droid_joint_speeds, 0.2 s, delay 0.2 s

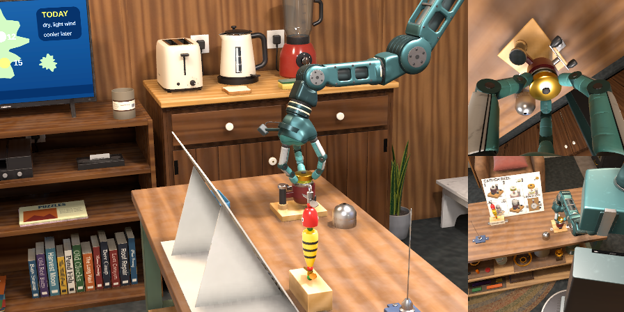R joints -22 27 63 10 -62 159, 515 185 103, -14 -11 -98, -75 -63 18, 42, tips 0 -31 152, 25 14 152, -25 14 152. Torso joints 835. Base. Camera 519 1997 697, 9 -95 -29, -100 -9 -3

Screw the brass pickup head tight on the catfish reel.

[0.00, 0.00, 0.00, -0.01, 0.01, 0.01, 0.81, 0.000, 0.000, 0.000, 0.000, 0.000, 0.000, 0.002, -0.008, -0.001, 0.000, 0.000, 0.000, 0.00]
